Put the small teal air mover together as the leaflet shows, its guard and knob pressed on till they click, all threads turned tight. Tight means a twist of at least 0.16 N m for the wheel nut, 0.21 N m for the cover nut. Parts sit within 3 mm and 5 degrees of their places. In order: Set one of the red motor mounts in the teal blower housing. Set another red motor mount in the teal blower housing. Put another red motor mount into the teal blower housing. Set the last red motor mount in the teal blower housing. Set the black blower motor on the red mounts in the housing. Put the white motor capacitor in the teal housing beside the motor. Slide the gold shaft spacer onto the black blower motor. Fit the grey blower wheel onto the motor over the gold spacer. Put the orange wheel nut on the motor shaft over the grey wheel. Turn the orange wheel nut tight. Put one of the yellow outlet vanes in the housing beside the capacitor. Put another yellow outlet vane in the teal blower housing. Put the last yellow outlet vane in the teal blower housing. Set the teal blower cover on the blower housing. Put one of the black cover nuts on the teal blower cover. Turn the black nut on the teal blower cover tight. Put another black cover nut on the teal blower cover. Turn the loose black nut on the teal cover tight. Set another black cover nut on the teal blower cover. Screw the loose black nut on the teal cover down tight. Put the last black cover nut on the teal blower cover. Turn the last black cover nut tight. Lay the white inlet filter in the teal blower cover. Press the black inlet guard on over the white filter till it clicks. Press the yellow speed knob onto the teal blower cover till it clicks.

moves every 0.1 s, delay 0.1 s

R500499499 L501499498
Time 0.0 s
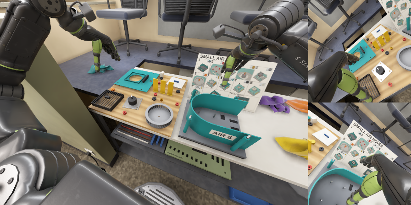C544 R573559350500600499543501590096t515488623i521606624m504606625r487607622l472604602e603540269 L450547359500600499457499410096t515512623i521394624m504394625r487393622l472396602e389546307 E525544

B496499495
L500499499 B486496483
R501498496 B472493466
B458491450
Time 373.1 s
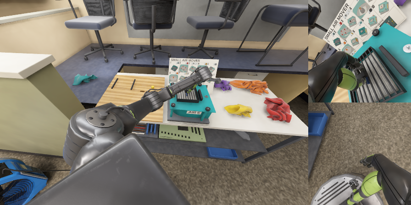C547 R562732200467569564583553485096t515488623i521606624m504606625r487607622l472604602e522622155 L557621395482598502489500401010t515468625i523442625m506443625r490457556l478458551e495592340 E550547

L499506500i498517492
L499508500m498521488
L500509500
L500510500
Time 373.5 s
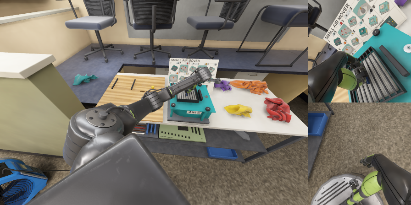C547 R562732200467569564583553485096t515488623i521606624m504606625r487607622l472604602e522622156 L557621396482598503489501401009t515467624i525442625m507443625r490457556l478458551e496593340 E550547

L500512500
L500513500i495515494
L500514499t505461480i495517492m499518490
L499515500
L498517500
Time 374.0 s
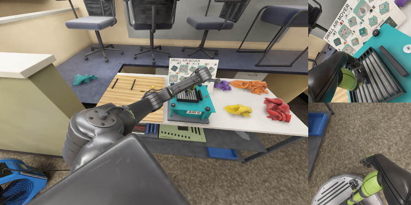C546 R562732201467569564583553485096t515488623i521606624m504606625r487607622l472604602e522622156 L558621396483598503489501401009t514467624i523443625m505443625r490457556l478458551e496593341 E550547

L498517500
L498519500
L498520500
L501502503500500500500
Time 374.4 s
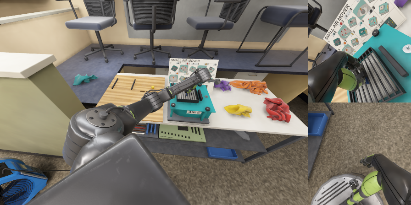C546 R562732201467569564583553485096t515488623i521606624m504606625r487607622l472604602e523622157 L558622397483599504489502401009t513468624i523443624m502443625r490457556l478458551e496593341 E550547

hold
L501502503500500500500
L500502502
hold
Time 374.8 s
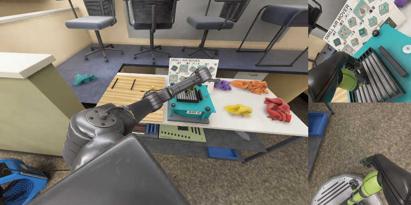C547 R562732200467569564583553485096t515488623i521606624m504606625r487607622l472604602e522622156 L558621396483599503489501401010t513468624i523443624m502444624r490457556l478458551e496593340 E550547

hold
L500500501500500500500
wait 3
L500499500500500500500
hold
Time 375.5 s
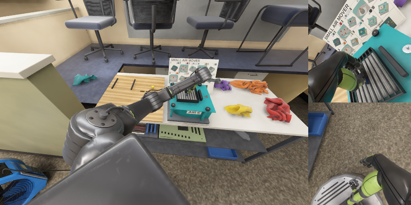C547 R562732200467569564583553485096t515488623i521606624m504606625r487607622l472604602e522622155 L558621396483599503489501401010t513468624i523443624m502444625r490457556l478458551e495593340 E550547

hold
hold
L500499500500500500500
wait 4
Lt503479493i499509497m502510496
Lt500499500i500501500m500501500
Lt500502500i500498500m499498500
Lt500504500i500496500m499496500
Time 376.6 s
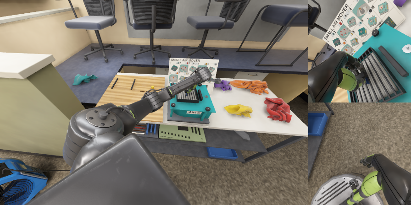C547 R562732200467569564583553485096t515488623i521606624m504606625r487607622l472604602e522622155 L558621395483599502489500401011t513469624i523442625m503443625r490457556l478458551e495593340 E550547

Lt501507500i500490500m500490500r500501502l500501501
Lt502506499i500490500m502490500r500500504l501503503
Lt501503500i500494500m502493500r500501504l500501504
L499499499t501500500i501497501m503497500r500503504l500501503
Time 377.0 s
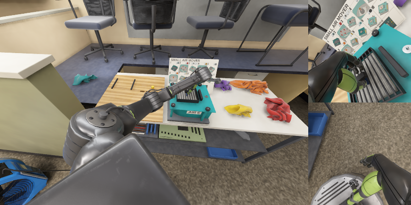C547 R562732200467569564583553485096t515488623i521606624m504606625r487607622l472604602e522622155 L558621395483599502489500401028t514476624i523433625m503433625r490458559l479460553e495593340 E550547

L499495500501500500500m503500500r500503504l500499504
L499489501m502500500r500501505l501501504
L493483506501500499500t500506500i500493500m501493500l501501504
L480480513500499498500r500500502
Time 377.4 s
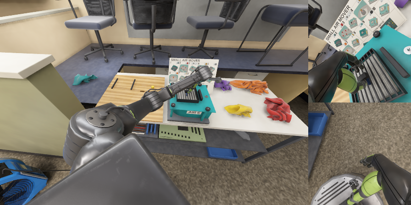C547 R562732200467569564583553485096t515488623i521606624m504606625r487607622l472604602e522622155 L557619396483599503489501401029t515476624i524431626m506432625r490460564l479460558e495592340 E550547

L468482520499499498500r500500501
L460487524499499497500
L456491527499499497500
L455492527500500497500
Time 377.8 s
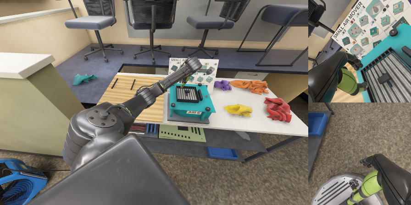C547 R562731200467569564583553485096t515488623i521606624m504606625r487607622l472604602e522622155 L544612405487599502490501400042t515481624i524425626m506425625r490460566l479461559e487591344 E550547

L457491527500500497500
L457491527499499497500
L458492526499499497500
L460492524500499497500e471492505
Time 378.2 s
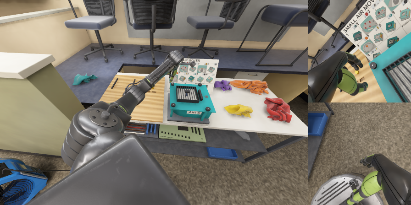C547 R562731200467569564583553485096t515488623i521606624m504606625r487607622l472604602e522622155 L525609417491600501491500400042t515482624i524424626m506425625r490460566l479461559e473589347 E550547

L466493520500499498500
L474494515500500498500
L484496509
hold
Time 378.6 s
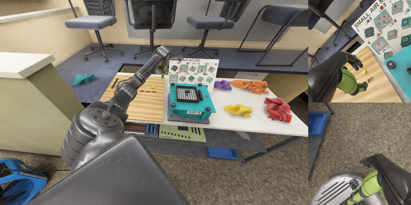C547 R562731200467570564583553485096t515488623i521606624m504606625r487607622l472604602e522622155 L513606425495600501491500400042t515482624i524424626m506425625r490460566l479461559e464586349 E550547

L499498500
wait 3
L501499499
L502499499
hold
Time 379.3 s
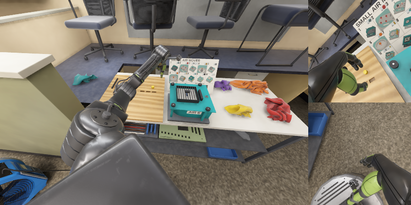C547 R562731200467570564583553485096t515488623i521606624m504606625r487607622l472604602e522622155 L511606425495600501491501400042t515482624i524424626m506425625r490460566l479461559e463586349 E550547

hold
hold
B504503500
B513511500
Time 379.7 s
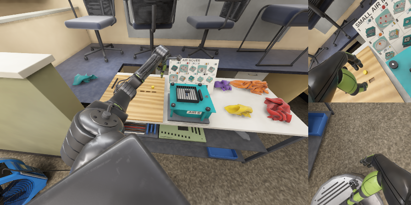C547 R562731200467570564583553485096t515488623i521606624m504606625r487607622l472604602e522622155 L512606425495600501491501400042t515482624i524424626m506425625r490460566l479461559e463586349 E550547

B524520500
B529524500
B527522501
B516514501
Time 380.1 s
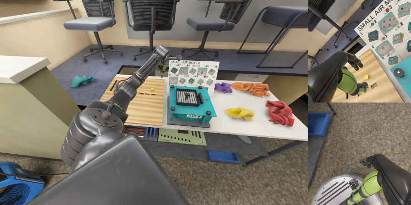C546 R562731201467569564583553485096t515488623i521606624m504606625r487607622l472604602e523622156 L512606426495600501491501400042t515482624i524424626m506425625r490460566l479461559e464586350 E550547

hold
hold
L498492491
hold
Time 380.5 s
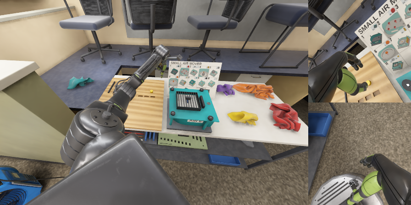C547 R562731199467570564583553485096t515488623i521606624m504606625r487607622l472604602e522621154 L512606424495600501491501400042t515482624i524424626m506425625r490460566l479461559e462586348 E550547

hold
hold
hold
hold
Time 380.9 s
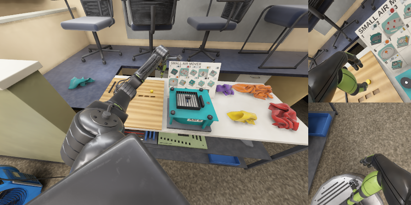C547 R562731200467570564583553485096t515488623i521606624m504606625r487607622l472604602e522622155 L512607425495600501491500400042t515482624i524424626m506425625r490460566l479461559e463586349 E550547

hold
L499499498
L496506502
L492514505500500499500
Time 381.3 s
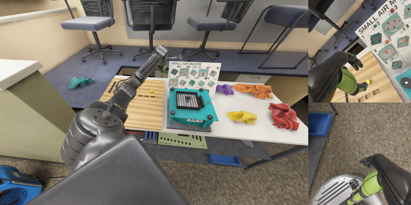C547 R562731200467569564583553485096t515488623i521606624m504606625r487607622l472604602e522622155 L512606425495600501491501400042t515482624i524424626m506425625r490460566l479461559e463586349 E550547

L486523508
L481530510500500499500
L478536511499499498500
L477539512
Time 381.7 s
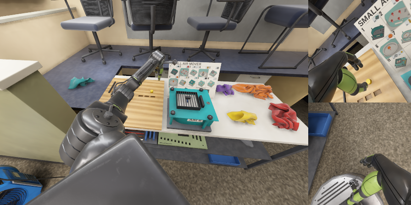C547 R562731200467570564583553485096t515488623i521606624m504606625r487607622l472604602e522622155 L506616429496600501491501400042t515482624i524424626m506425625r490460566l479461559e459589347 E550547

L477539513500499498500
L477539513
L480538511501500498500
L486536508
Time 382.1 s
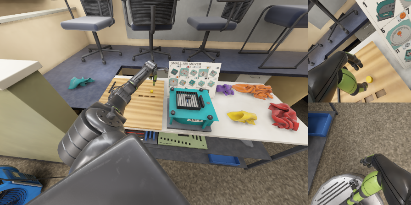C547 R562731200467570564583553485096t515488623i521606624m504606625r487607622l472604602e522622155 L498631434499600500492500400042t515482624i524424626m506425625r490460566l479461559e456592345 E550547

L493530504
L498522500500500500500
L500511499
hold
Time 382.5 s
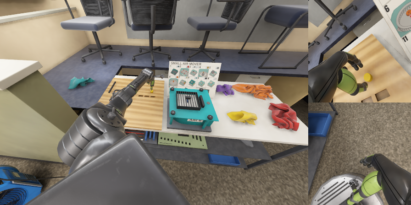C547 R562731200467570564583553485096t515488623i521606624m504606625r487607622l472604602e522622155 L492647437500600500492500400042t515482624i524424626m506425625r490460566l479461559e457595344 E550547

hold
hold
L501507500
L501515502
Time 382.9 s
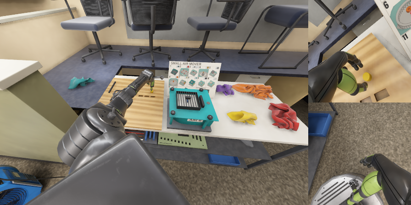C547 R562731200467570564583553485096t515488623i521606624m504606625r487607622l472604602e522622155 L492648437500600500492500400042t515482624i524424626m506425625r490460566l479461559e458595344 E550547

L501518502501500500500
L501515501t500494500i500506500m500505500
L501511499
L500507499i500506500m500505500
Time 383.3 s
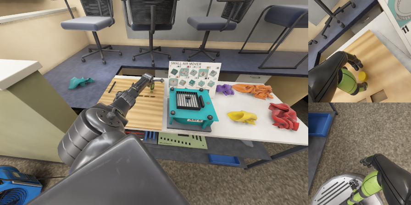C547 R562731200467570564583553485096t515488623i521606624m504606625r487607622l472604602e522622155 L492656438500600500492500400037t515479624i524427626m506427625r490460566l479461559e461596343 E550547

L500503499t500496500i500506500m500505500
Lt500496500i500506500m500505500
Lt500496500i500506500m500505500
Lt500496500i500506500m500505500
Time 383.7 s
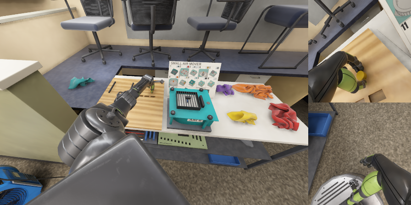C547 R562731200467570564583553485096t515488623i521606624m504606625r487607622l472604602e522622155 L492657438500600501492501400025t515474624i524435626m506433625r490460566l479461559e462596343 E550547

Lt500501500i500506500m501500500
Li500507500
Lt501493499i499503499m500503499
Lt501486497i499503498m500506498r500500497l500500498
